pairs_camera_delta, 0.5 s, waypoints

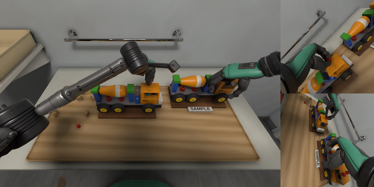R 303 -5 467, 1 63 77, -84 -42 35, 50, tips 15 14 124, 23 79 125, 6 80 126, -10 40 66, -21 39 60. L 37 -50 530, 6 61 79, -26 78 -57, 3, tips 16 -39 124, 24 -62 125, 6 -53 123, -10 -43 56, -22 -41 51. Base. Head 0 43. Camera 1293, 0 -64 -77

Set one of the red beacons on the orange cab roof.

R: position x=+0 y=+0 z=+0 grip=-1 thumb thumb_x=+0 thumb_y=+0 thumb_z=+0 index index_x=+0 index_y=+0 index_z=+0 middle middle_x=+0 middle_y=+0 middle_z=+0 ring ring_x=+0 ring_y=+0 ring_z=+0 little little_x=+0 little_y=+0 little_z=+0 | L: position x=+0 y=+7 z=+7 rotation rx=-0.1 ry=-0.1 rz=+0.0 grip=-3 thumb thumb_x=+2 thumb_y=-16 thumb_z=-6 index index_x=-3 index_y=+17 index_z=-7 middle middle_x=+1 middle_y=-1 middle_z=+0 ring ring_x=+0 ring_y=+0 ring_z=+0 little little_x=+0 little_y=+0 little_z=+0 | base forward=+0 left=+0 turn_left=+0.0 | head pan=+0.1 tilt=+0.0
